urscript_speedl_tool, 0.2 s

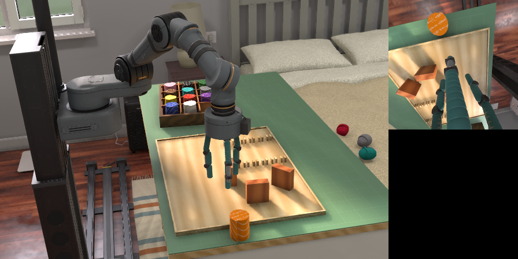R 45 746 1232, -1 100 2, -77 0 -64, 70. Base. Camera 861, -2 44 90, 100 5 0

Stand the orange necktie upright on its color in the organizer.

speedl(in_tool([0.211, 0.098, 0.008, 0.00, -0.01, 0.14]), a=5)
rq_move(116)
set_base([0.000, 0.000, 0.00])
